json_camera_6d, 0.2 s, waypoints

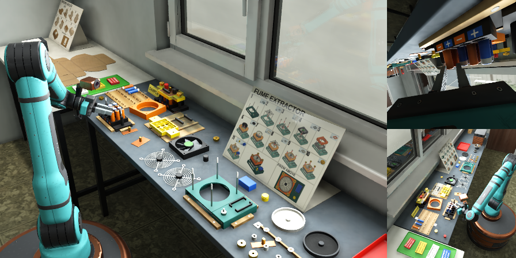R -374 -80 1811, 96 26 14, 0 -49 87, 23. Base. Camera 894, -2 -87 -49
{"arm": {"position": [-0.374, -0.080, 1.811], "rotation": [-0.294, 0.835, 0.465, 0.000, -0.487, 0.874], "gripper": 0.023}, "base": [0.000, 0.000, 0.000]}

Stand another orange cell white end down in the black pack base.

{"arm": {"position": [-0.377, -0.084, 1.811], "rotation": [-0.288, 0.832, 0.474, -0.002, -0.496, 0.868], "gripper": 0.023}, "base": [0.000, 0.000, 0.000]}
